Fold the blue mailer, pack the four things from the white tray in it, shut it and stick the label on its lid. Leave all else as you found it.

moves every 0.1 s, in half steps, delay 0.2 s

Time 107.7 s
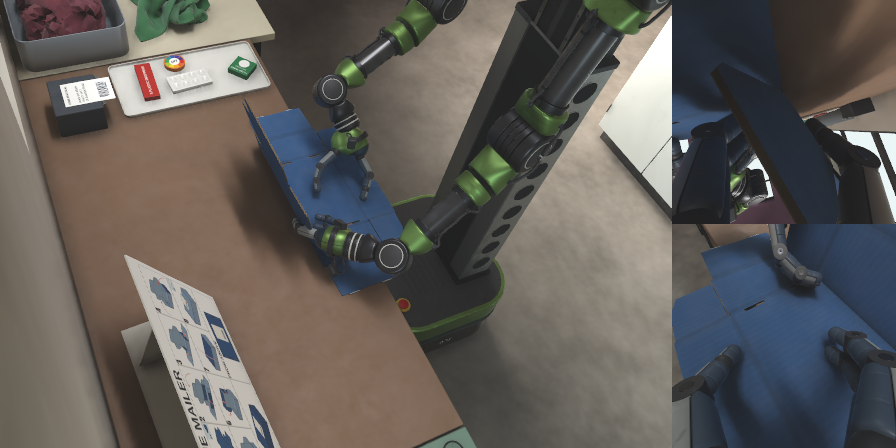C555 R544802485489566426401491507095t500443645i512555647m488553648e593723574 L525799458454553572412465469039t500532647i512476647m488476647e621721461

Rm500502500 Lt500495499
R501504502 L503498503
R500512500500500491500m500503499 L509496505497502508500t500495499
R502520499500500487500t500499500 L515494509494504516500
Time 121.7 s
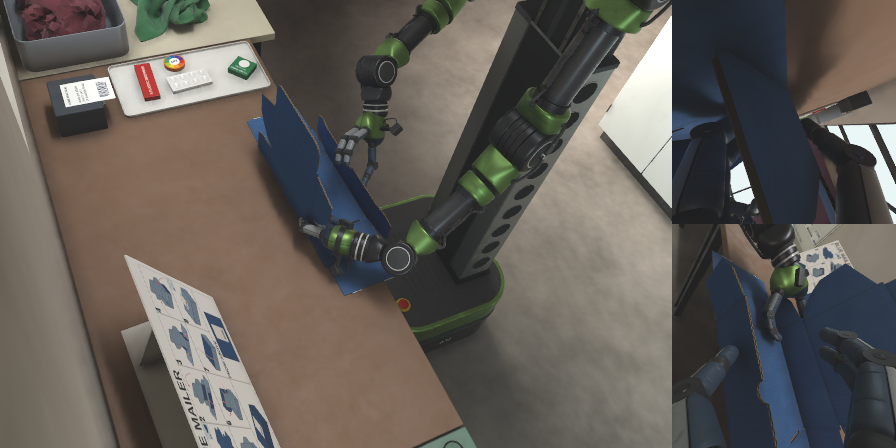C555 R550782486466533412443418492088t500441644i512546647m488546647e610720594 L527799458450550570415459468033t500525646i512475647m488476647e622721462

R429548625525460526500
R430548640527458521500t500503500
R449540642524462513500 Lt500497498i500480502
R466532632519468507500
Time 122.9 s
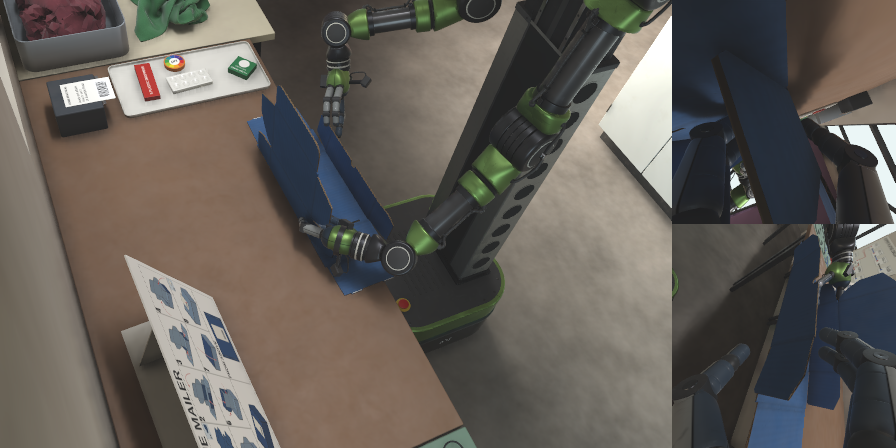C555 R540794530498546411468415457077t500453645i512546647m488546647e615721576 L527799459450550570415459468033t500526646i512475646m488476647e622721462

hold
R498502496
R496504495
hold
R497502497 Li500480504
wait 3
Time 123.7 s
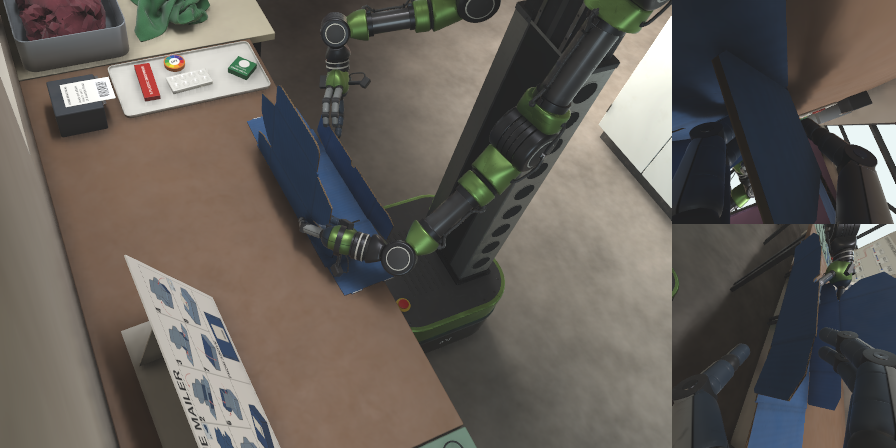C555 R539794529498546411468415457077t500453645i512546647m488546647e614721576 L527799458450550570415459468033t500526646i512475647m488476647e622721462

R478496499502490505500
R455492498505480511500 Lt500496499
R432488487508468514500
R422490474510458513500
R419492453514448507500
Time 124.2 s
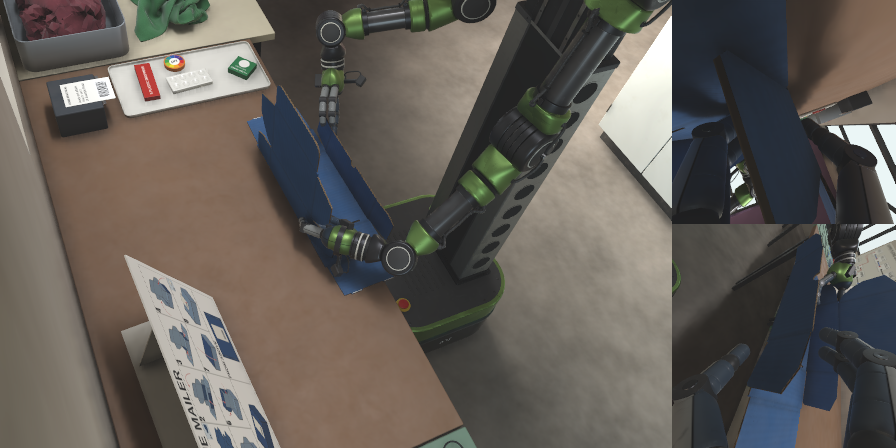C555 R536793529502547412474415454077t500453645i512546647m488546647e612722576 L527799458450550570415459468033t500526646i512476647m488476647e622721462

R424494434515440500500
R442494412514442498500
R467496399513448499500 Li500480502
R501496396511454499500
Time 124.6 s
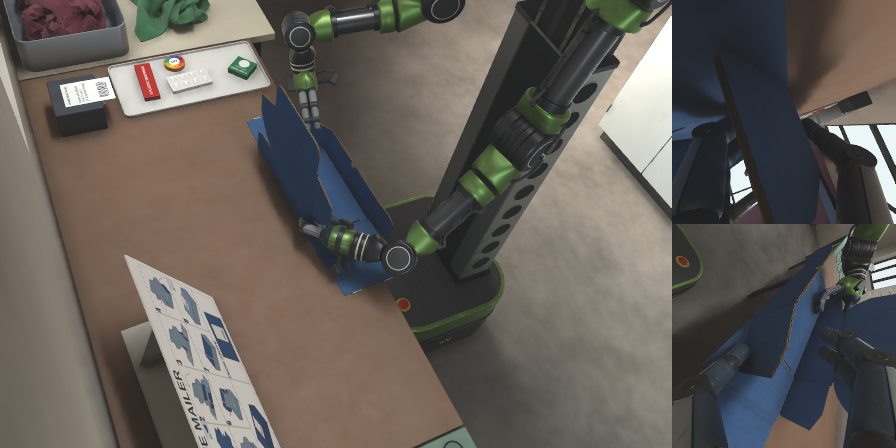C555 R524792522525553419492418443077t500452645i512546647m488546647e592723575 L527799458450550570415459468033t500526646i512475647m488476647e622721462

R529496401511458499500
R558496414511456499500 Lt500496499
R576498430511456499500
R580502453508458498500t500501501
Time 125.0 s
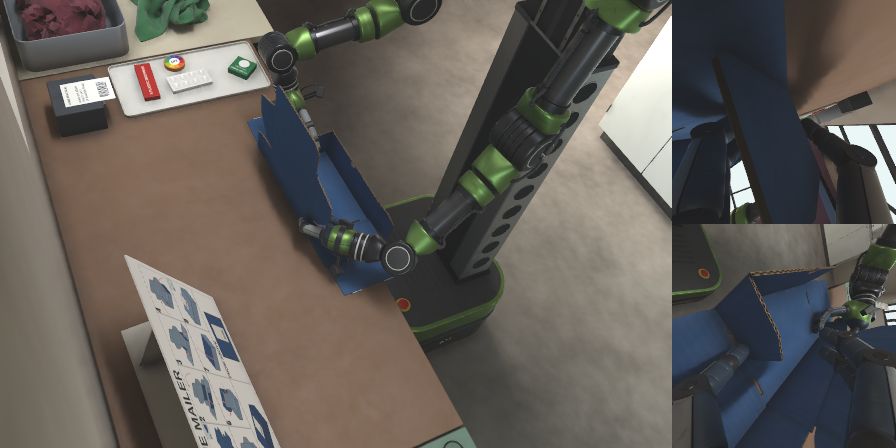C555 R526792505547559434509422438077t500452645i512546647m488546647e576721566 L527799458450550570414459468033t500526646i512475647m488476647e622721462

R573504471506464499500
R549504486504476498500 Li500481503
R523502496502490499500
R484502503499508498500t500501500
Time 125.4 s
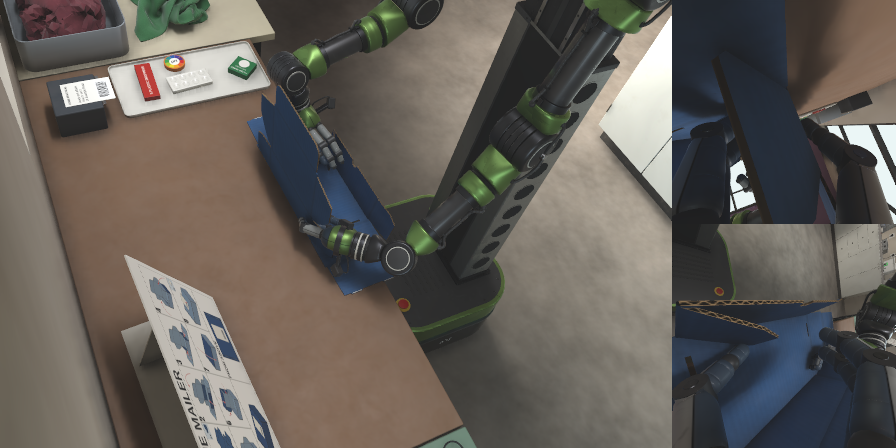C555 R537792499559561447521425437077t500452646i512546647m488546647e576721563 L527799458450550571414459468033t500526646i512475647m488476647e622721462

R450504510496524500500
R420506528494538501500
R408508549489546501500t500500499
R418502575487546501500
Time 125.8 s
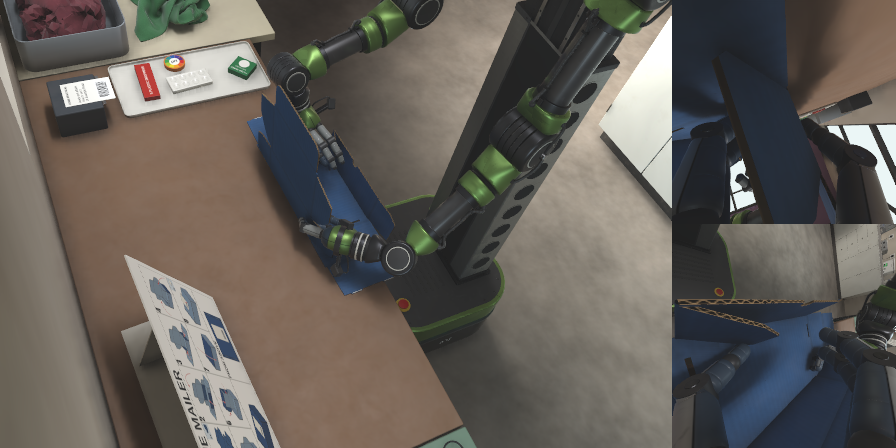C555 R534792500557560444518424437076t500453646i512546647m488546647e576721563 L527799458450550571415459468033t500526646i512475647m488476647e622721462

R437496593485538505500
R449484591470514516500
R450478582453488528500
R438476570442470537500
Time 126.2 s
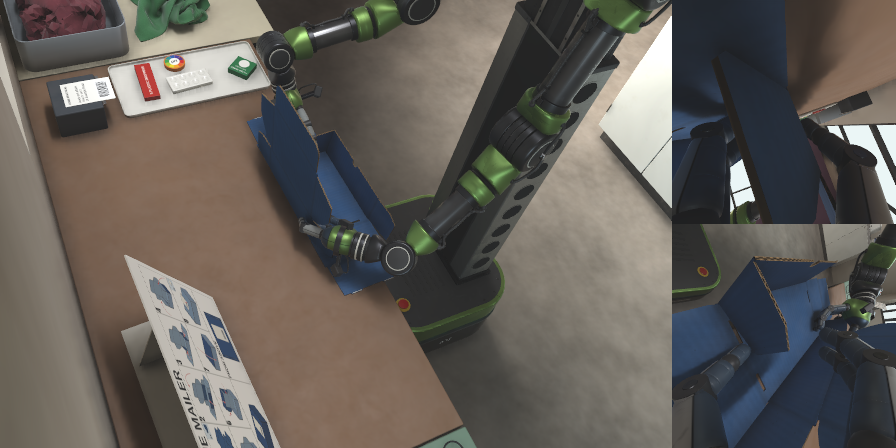C555 R521792511541556428505420440076t500453645i512546647m488546647e576721568 L527799458450550571414459468033t500526646i512475647m488476647e622721462

R424476564439462539500
R406480554444466537500 Li500482503
R400482546453472532500
R424488530470482520500
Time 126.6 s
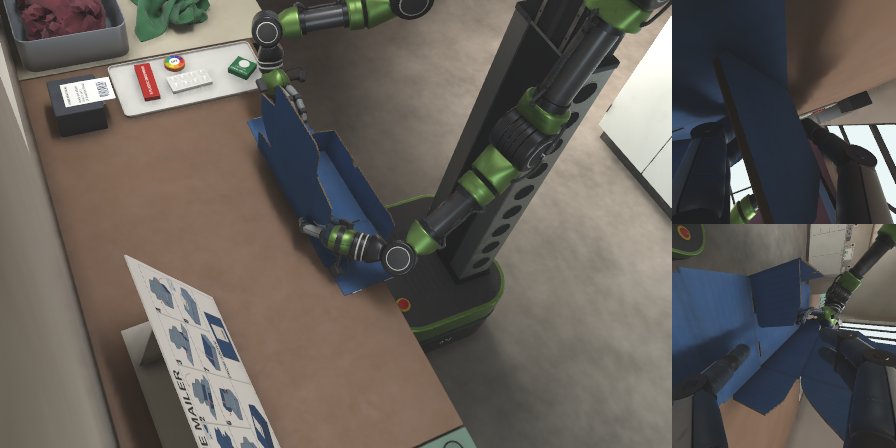C555 R511788523544539419528408471076t500453645i512546647m488546647e574721572 L527799458450550570415459468033t500526646i512475647m488476647e622721462

R457492515
R486496504495498504500
R497498499
R501500497
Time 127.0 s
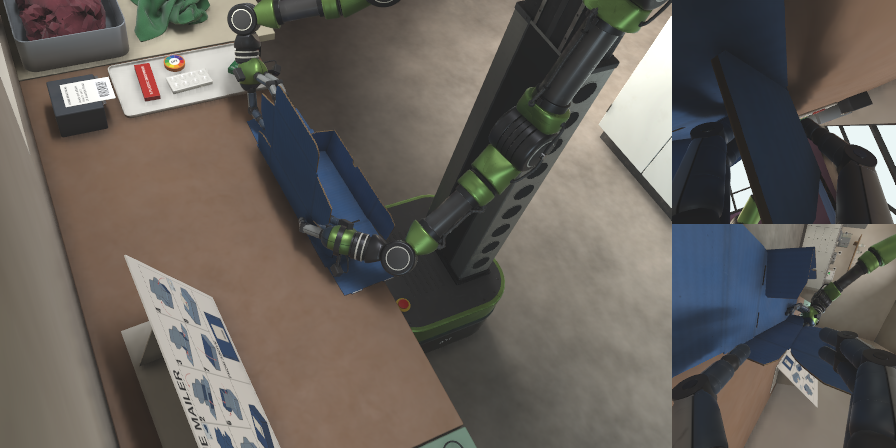C555 R500786528548530418540409490076t500453645i512546647m488546647e558716574 L527799458450550570414459468033t500526645i512475647m488476647e622721462

hold
R488504492497494508500t500509500i500491500m500492500
R469508486489484520500t500513500i500488500m500488500
R452512478484474532500t500512500i500488500m500488500
